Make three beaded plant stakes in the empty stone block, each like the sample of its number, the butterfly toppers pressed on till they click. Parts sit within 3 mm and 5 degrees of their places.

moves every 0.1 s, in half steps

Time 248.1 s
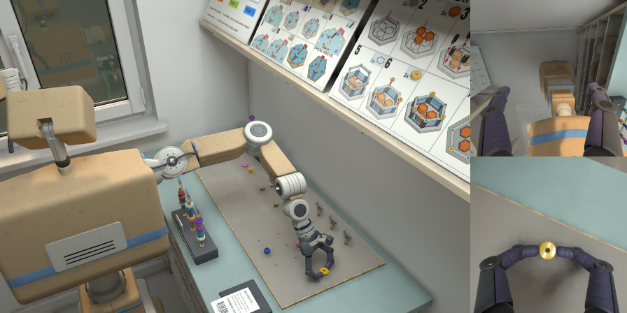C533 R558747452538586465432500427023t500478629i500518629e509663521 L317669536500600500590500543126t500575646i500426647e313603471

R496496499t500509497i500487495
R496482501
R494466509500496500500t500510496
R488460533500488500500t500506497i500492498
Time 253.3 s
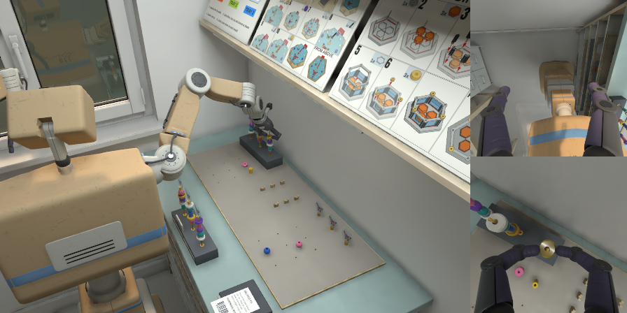C533 R526714605531586542581500441022t500479630i500518631e459629554 L317669536500600500590500543126t500575646i500426647e313602470

R499506496
hold
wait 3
R498496498t500501500
Rt500501500i500499500
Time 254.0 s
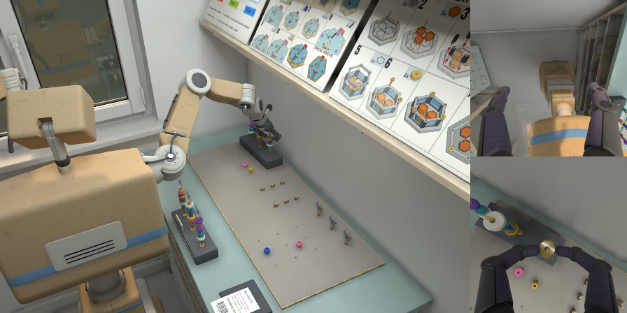C533 R526714605531586542581500441022t500479630i500518631e459630554 L317669536500600500590500543126t500575646i500426647e313602470

R498498498t500499500i500501500
Rt500496500i500504500
Rt500494500i500506500
Rt500490500i500511500
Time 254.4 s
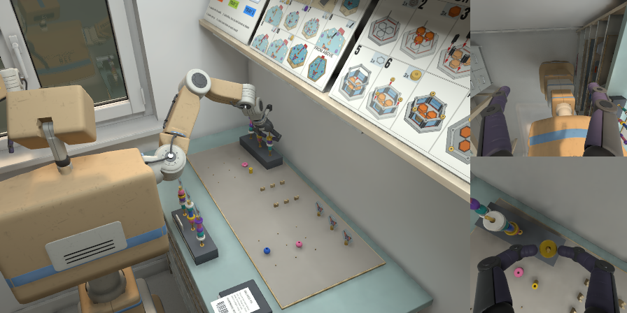C533 R526715605531586542581500441029t500476630i500521631e459630554 L317669536500600500590500543126t500575646i500426647e313602470

Rt500494500
Ri500506499
R497494493
R489484482
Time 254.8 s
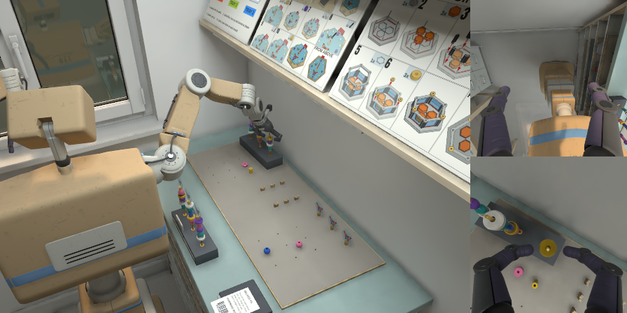C533 R526715604531586542581500441043t500469630i500530631e459630554 L317669536500600500590500543126t500575646i500426647e313602470

R479474466
R475474447500504502500
R480478428500510502500
R493492412500518500500
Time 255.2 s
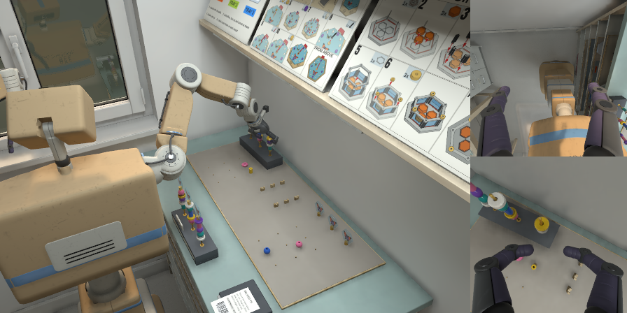C533 R521710592533585540577500437044t500469630i500530630e452623552 L316669536500600500590500543126t500575646i500426647e313602470

R506504406500522500500e490486490
R515512397498526500500e501490492
R520516396498530502500e509496495
R520518396498530500500e517500497
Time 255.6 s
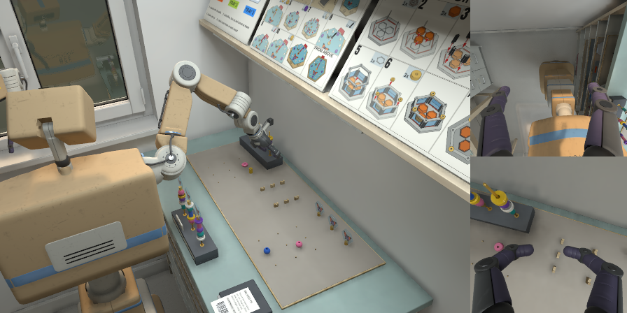C533 R525713570540586533563500422044t500469630i500530630e452621550 L317669536500600500590500543126t500575646i500426647e313602471

R520520394500530500500
R520518394500530500500
R520518394498530500500
R522518394498530500500
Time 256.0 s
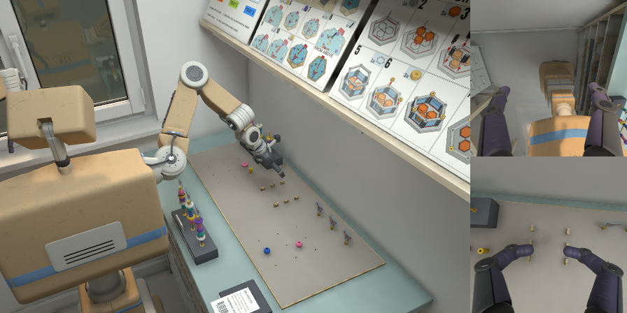C533 R529718546546586523544500410044t500469630i500530630e459621549 L317669536500600500590500543126t500575646i500426647e313602471

R522520392500530500500
R520520394500530500500e558510483
R520518394500530500500e558510479
R520516396498530500500e558518479
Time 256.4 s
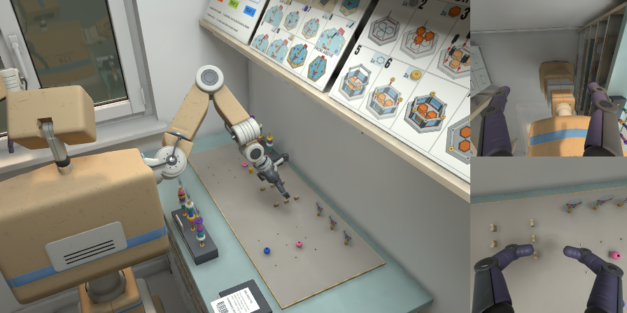C533 R534723523550586512523501403044t500469630i500530630e472623544 L317669536500600500590500543126t500575646i500426647e313602471

R520518394498530500500
R522518392500530500500
R522520394500530500500
R519520398498530500500
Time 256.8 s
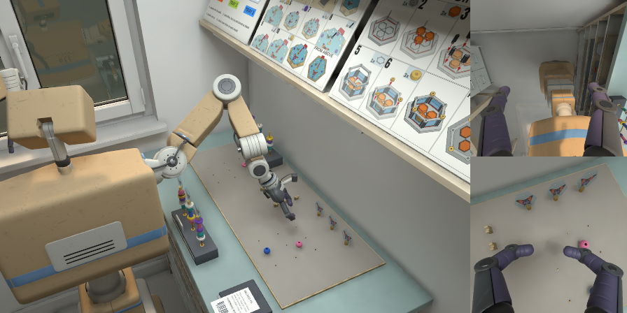C533 R539728500551586500500500400044t500470630i500530630e487629538 L317669536500600500590500543126t500575646i500426647e313602471

R519520400498530500500
R517524412500530498500
R513528423500528498500
R509530449500526500500
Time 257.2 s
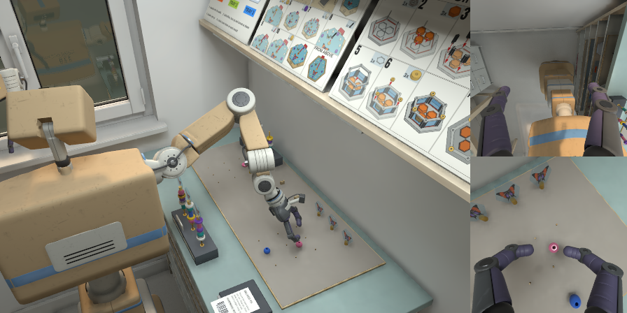C533 R543734483550586489479500402044t500470630i500530630e498639532 L317669536500600500590500543126t500575646i500426647e313602471

R505530472500522500500
R500524488498516500500
R499514496498510500500
R498504498
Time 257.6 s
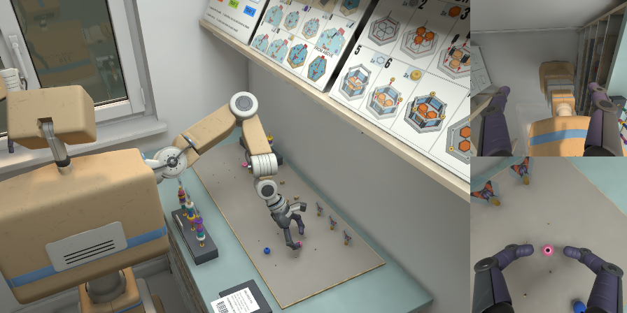C533 R543739481548586484468500405044t500470630i500530630e499642532 L317669536500600500590500543126t500575646i500426647e313602471

hold
hold
hold
hold
R498510498t500513500i500488500
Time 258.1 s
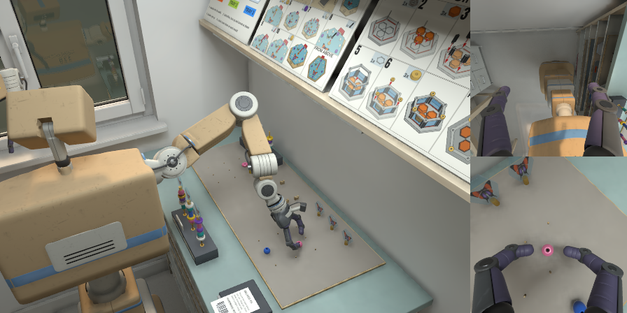C533 R543740480549586483468500405043t500470630i500530630e499642532 L317669536500600500590500543126t500575646i500426647e313602471

R498522498
R500526498i500489500
R498524498t500499499i500498499
R498516498t500497500i500497500
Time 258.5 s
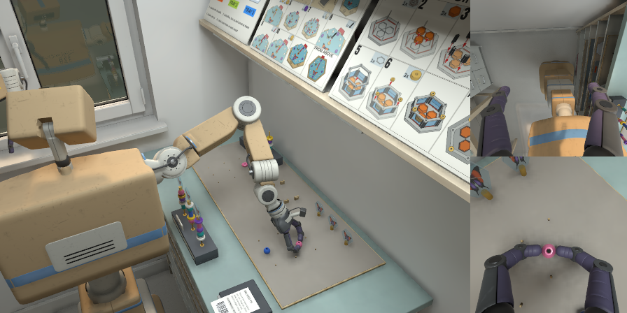C533 R543746481548586484468500405022t500480630i500519630e501646531 L317669536500600500590500543126t500575646i500426647e313602471

R498508498t500499500
R498502498t500503500
Rt500503499i500496498
Rt500506497i500490495
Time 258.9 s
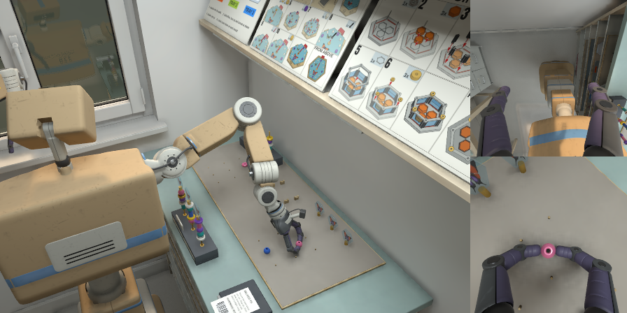C533 R543747481548586483468500405019t500481630i500517630e501646531 L317669536500600500590500543126t500575646i500426647e313602471

Rt500509495i500485491
Ri500486493
Rt500509496
R498494498t500508497i500488495
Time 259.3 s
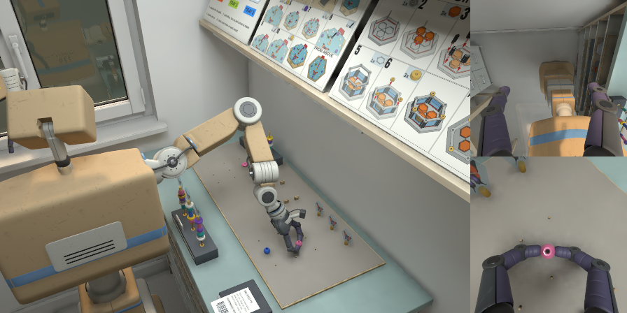C533 R543747481548586484468500405016t500482629i500515629e501646531 L317669536500600500590500543126t500575646i500426647e313602471

R498478500t500507497i500489496
R497462508500496500500t500506497i500491496
R491456531500488500500t500505498i500492497
R486458557500480500500t500503499i500495498e465450516
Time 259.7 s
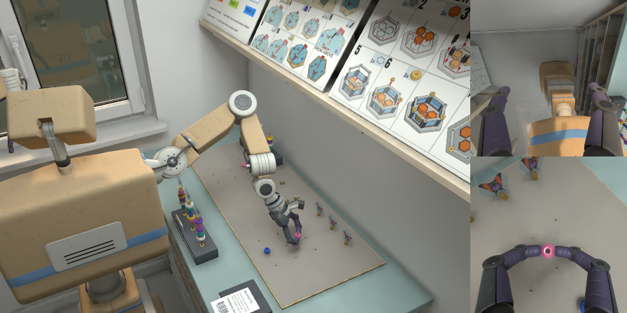C533 R542739486550586486474499403017t500482630i500515630e498641533 L317669536500600500590500543126t500575646i500426647e313602471

R483460576502472500500t500502499i500496498
R482462584502468500500i500497498
R479462590500466500500t500501499i500498499
R478464594500466500500
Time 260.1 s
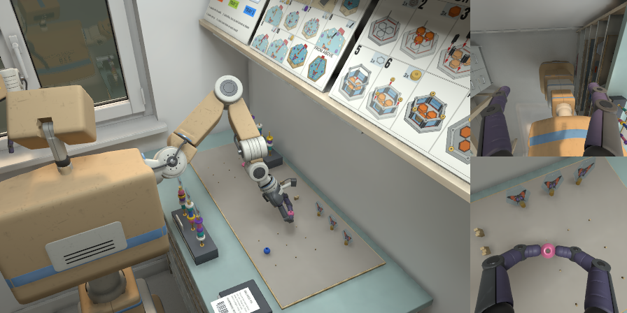C533 R538731506551586499498499400019t500481630i500516630e487630538 L317669536500600500590500543126t500575646i500426647e313602471

R478464596502466500500t500502499i500496498
R478464596502466500500t500504498i500494497e438462516
R480464596500466500500i500493497e437464512
R480462596500466500500t500505498e439470510
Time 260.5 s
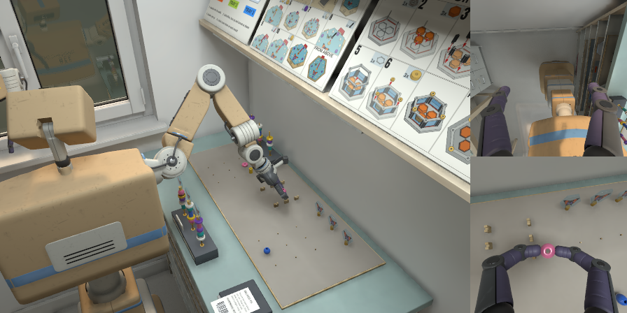C533 R533724528550586512524499403018t500481629i500516630e473622542 L317669536500600500590500543126t500575646i500426647e313602471

R478462594502466500500i500493497
R478462596502466502500
R480464594502466502500
R478464594502466500500t500504499i500494498
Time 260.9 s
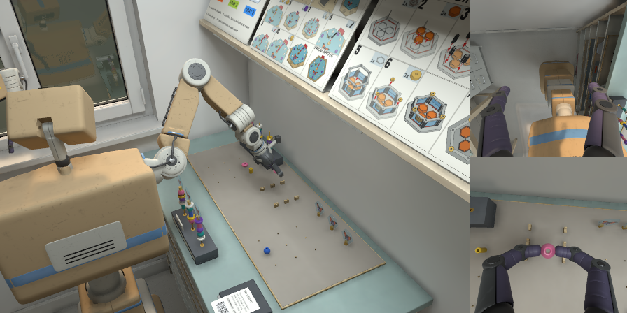C533 R528717550545586524548500412017t500482630i500516630e461617544 L317669536500600500590500543126t500575646i500426647e313602471

R478462594502466500500
R478462594500464500500t500503499i500495498e474490498
R480464592500466500500e483492495
R480462594502466500500t500502499i500496498e488496498
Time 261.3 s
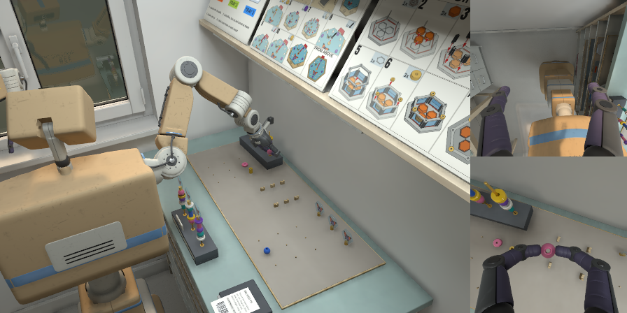C533 R524709572537586535569500428018t500482630i500516631e454615544 L317669536500600500590500543126t500575646i500426647e313602471

R481466588502468500500t500501499i500497499e498500502
R486468585502468500500i500498499
R491474576502470500500
R495478566502472500500i500497498
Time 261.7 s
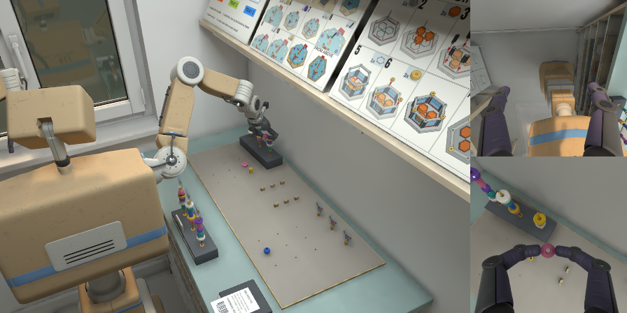C533 R521703590528586543584500446019t500481630i500516631e455615544 L317669536500600500590500543126t500575646i500426647e313602471

R503484551502476500500t500503499i500495498
R509490540502478498500
R510496526502484498500t500504498i500494497
R506496513502492500500
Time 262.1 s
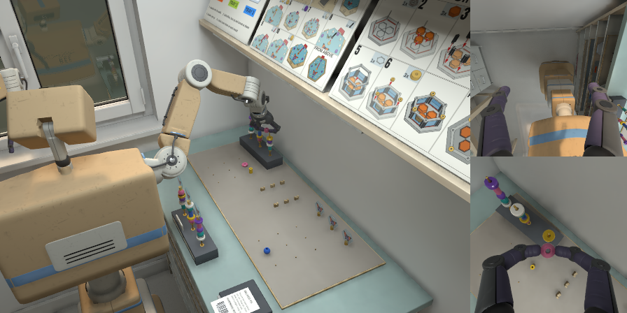C533 R522702599522586546591500458018t500481630i500516630e461618545 L317669536500600500590500543126t500575646i500426647e313602470

hold
Rt500503499
hold
hold
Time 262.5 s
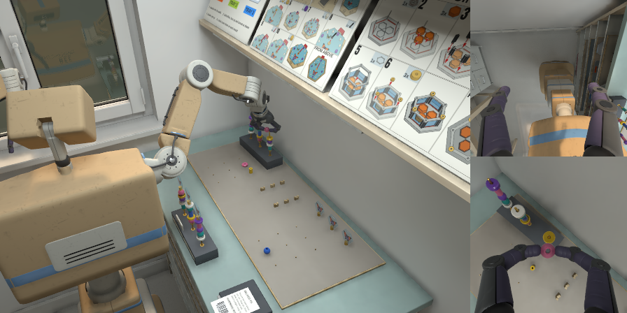C533 R523702599521586547591500459018t500481630i500516630e462618545 L317669536500600500590500543126t500575646i500426647e313602470

hold
R507498509i500495498
R512498522
R512500524
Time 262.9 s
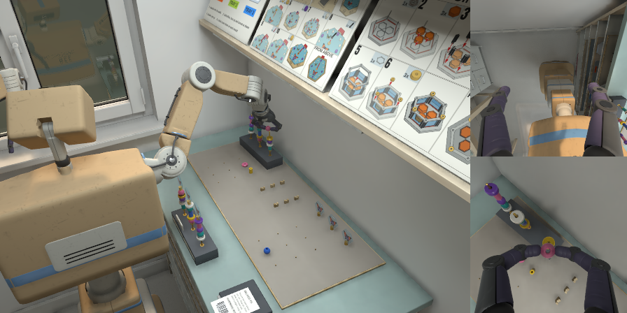C533 R525702603521586547591500459018t500481630i500516630e464620546 L317669536500600500590500543126t500575646i500426647e313602471

R509504518
R505506509
R502508500i500496498
R500512498
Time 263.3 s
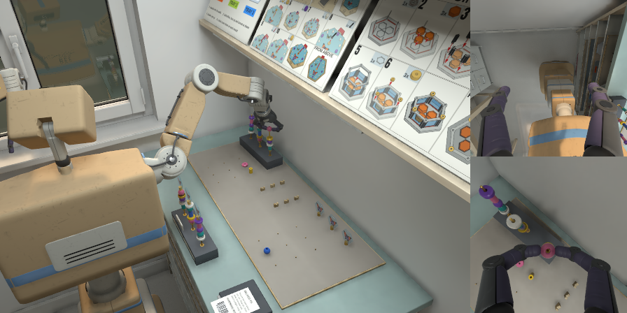C533 R526705605521586547591500458018t500481630i500516630e466622547 L317669536500600500590500543126t500575646i500426647e313602470

R498516498
R498524498
R498528498e511516506
R499522496
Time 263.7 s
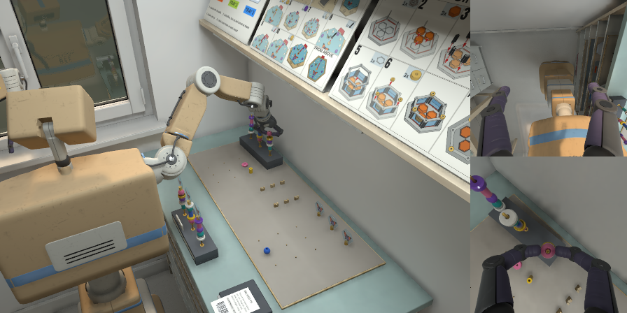C533 R526711605521586547591500459018t500481630i500516630e467625548 L317669536500600500590500543126t500575646i500426647e313602470

R499512496
hold
R498498498
hold
hold
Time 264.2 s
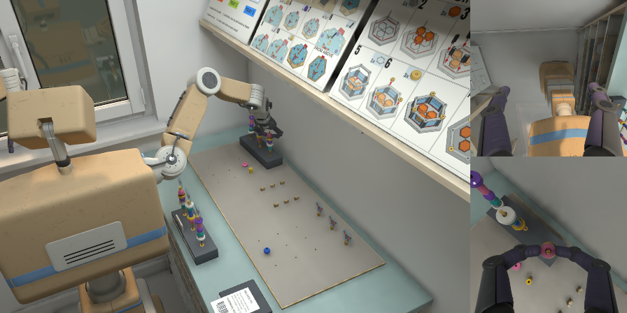C533 R526712605521586547591500459018t500481630i500516630e467626549 L317669536500600500590500543126t500575646i500426647e313602470

hold
hold
hold
R499494496
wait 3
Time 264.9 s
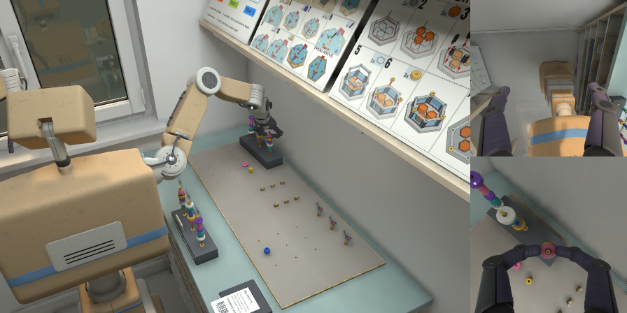C533 R526712605521586547591500459018t500481630i500516630e467626549 L317669536500600500590500543126t500575646i500426647e313602470

Rt500502499i500497499
Rt500499500i500499500
R498498498t500498500i500502500
Rt500496500i500504500
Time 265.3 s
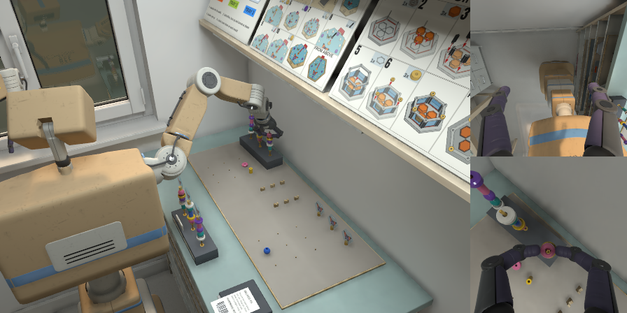C533 R526712605521586547591500459021t500480630i500517631e467626549 L317669536500600500590500543126t500575646i500426647e313602470

Rt500490500i500512500
Rt500489501i500513500
Rt500493501i500509500
hold
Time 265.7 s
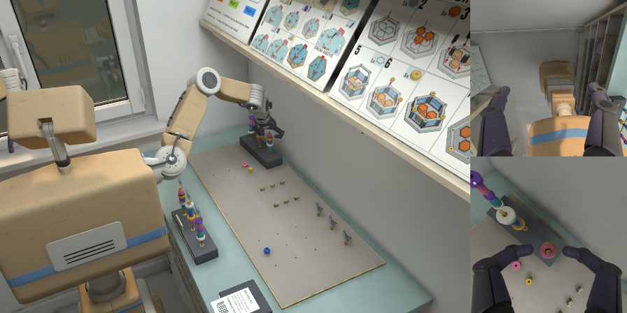C533 R526712605521586547591500459043t500469631i500529631e467626549 L317669536500600500590500543126t500575646i500426647e313602470

R496490489t500500499
R490482476
R484474461
R480470448500502500500
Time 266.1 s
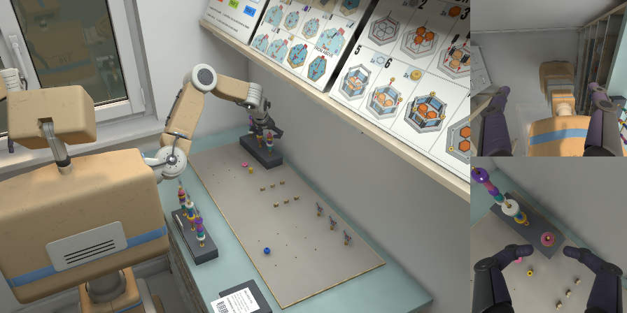C533 R523709600521586547591500458043t500469630i500530631e465622547 L317669536500600500590500543126t500575646i500426647e313602470

R480470440502510498500
R483474434507520497500
R489478433509528495500
R492484438507530495500e459478491
